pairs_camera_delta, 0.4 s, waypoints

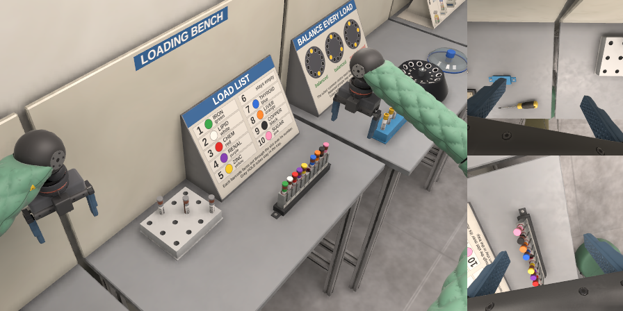R 348 -90 1386, -1 72 70, 76 46 -46, 110. L -357 145 1015, 0 72 70, 80 -42 43, 110. Camera 1142, 0 -72 -70

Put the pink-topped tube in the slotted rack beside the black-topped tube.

done
